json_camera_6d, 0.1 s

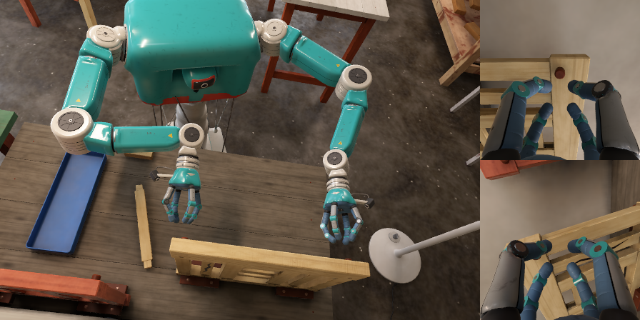R -150 148 774, -8 96 -25, 78 22 59, 32, tips 0 -23 123, 22 0 123, 0 22 123, -22 0 123. L 258 197 772, -9 86 -50, 79 -24 -56, 32, tips 0 23 123, 22 0 123, 0 -23 123, -23 0 123. Base. Camera 1026, 14 -47 -87
{"right": {"position": [-0.150, 0.148, 0.774], "rotation": [-0.620, 0.150, 0.771, 0.781, 0.217, 0.586], "gripper": 0.032, "thumb": [0.000, -0.023, 0.123], "index": [0.022, 0.000, 0.123], "middle": [0.000, 0.022, 0.123], "ring": [-0.022, 0.000, 0.123]}, "left": {"position": [0.258, 0.197, 0.772], "rotation": [0.602, 0.446, 0.662, 0.793, -0.241, -0.559], "gripper": 0.032, "thumb": [0.000, 0.023, 0.123], "index": [0.022, 0.000, 0.123], "middle": [0.000, -0.023, 0.123], "ring": [-0.023, 0.000, 0.123]}, "base": [0.000, 0.000, 0.000]}

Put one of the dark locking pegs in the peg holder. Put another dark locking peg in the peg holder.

{"right": {"position": [-0.143, 0.144, 0.763], "rotation": [-0.706, 0.200, 0.679, 0.703, 0.315, 0.638], "gripper": 0.032, "thumb": [0.000, -0.023, 0.123], "index": [0.023, 0.000, 0.123], "middle": [0.000, 0.023, 0.123], "ring": [-0.023, 0.000, 0.123]}, "left": {"position": [0.259, 0.196, 0.772], "rotation": [0.598, 0.444, 0.668, 0.796, -0.234, -0.558], "gripper": 0.032, "thumb": [0.000, 0.023, 0.123], "index": [0.023, 0.000, 0.123], "middle": [0.000, -0.023, 0.123], "ring": [-0.023, 0.000, 0.123]}, "base": [0.000, 0.000, 0.000]}
